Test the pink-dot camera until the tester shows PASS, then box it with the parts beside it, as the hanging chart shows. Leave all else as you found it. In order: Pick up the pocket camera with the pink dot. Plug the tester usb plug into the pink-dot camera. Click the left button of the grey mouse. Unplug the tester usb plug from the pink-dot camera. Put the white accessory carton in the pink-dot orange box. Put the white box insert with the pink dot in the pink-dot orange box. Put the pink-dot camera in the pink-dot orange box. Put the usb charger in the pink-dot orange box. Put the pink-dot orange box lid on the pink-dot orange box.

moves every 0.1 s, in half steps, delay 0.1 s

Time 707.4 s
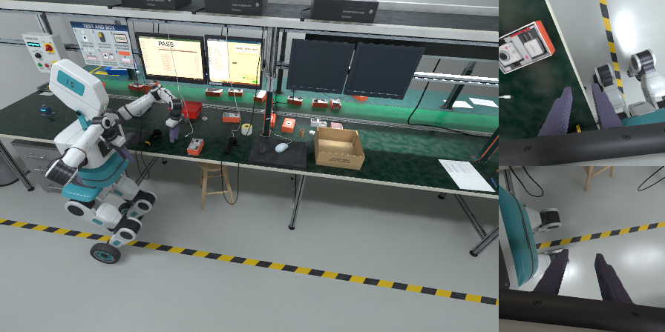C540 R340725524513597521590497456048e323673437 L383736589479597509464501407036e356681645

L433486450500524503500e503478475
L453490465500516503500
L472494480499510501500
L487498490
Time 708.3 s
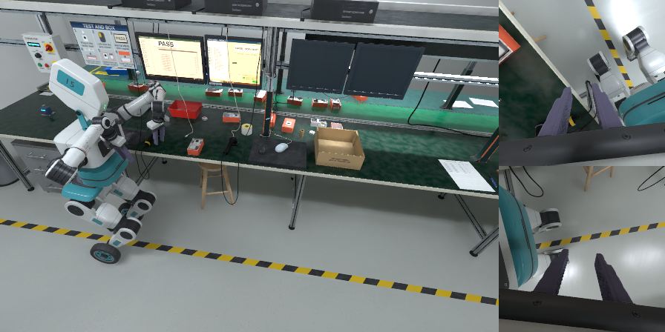C540 R340725524513597521590497456048e323673437 L366732577480597513446500416036e357676639

B501500500
B505500500
B510500499
B514500499
B518500498
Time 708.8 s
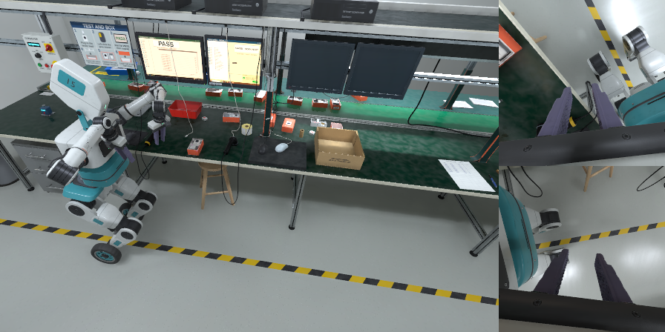C540 R342725524513597521589497455048e325673436 L369732577480597513446500416036e359676639

B522500498
B526500498
B529500498
B533500497
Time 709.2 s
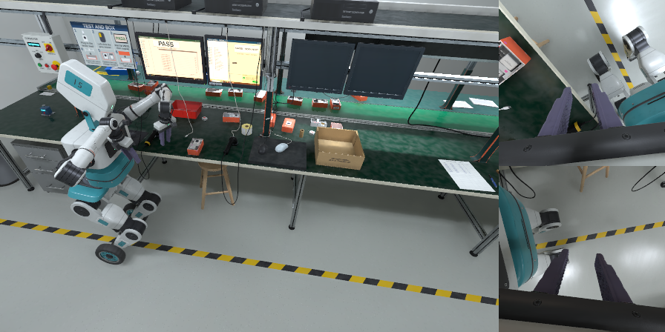C540 R352725522514597521589497455048e333673435 L378732575480597513446500416036e369676637

B536500497
B540500497
B543500497
B547500496
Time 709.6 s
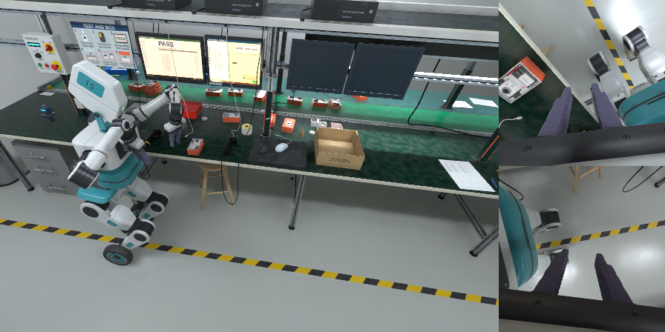C540 R367725520514597521589497454048e348673433 L394732572480597513445500417036e386676635

B550499496
B553499495
B555500495
B558500495
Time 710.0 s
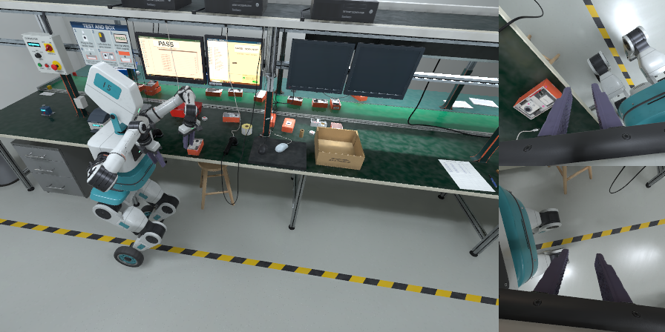C540 R388725516514597520588497453048e368673429 L416732568480597514444500417036e408676630

B560500495
B563500495
B565500495
B567500495
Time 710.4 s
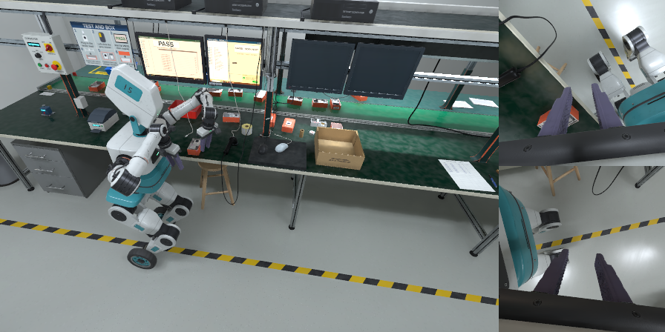C540 R414725511514597520587497452048e393673425 L443732563481597514443500418036e436676625

B568499495
B570499494
B571500494
B572500494
